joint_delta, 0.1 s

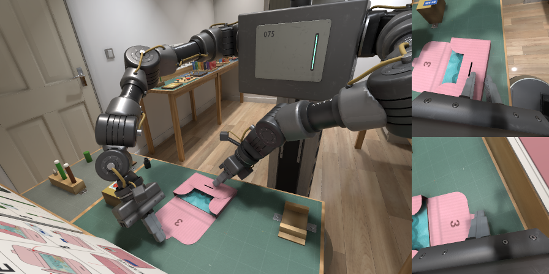R joints 87 14 -123 56 -34 34 -122, 659 -109 824, 0 50 -87, 100 0 0, 0. L joints 85 7 -120 112 -25 -32 -99, 419 -88 834, 21 -58 -79, -96 1 -26, 22. Torso joints 731. Camera 839 213 1265, -69 -56 -46, -59 80 -8

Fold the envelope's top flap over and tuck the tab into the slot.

R497498499492503502498501 L498499499496499504501499
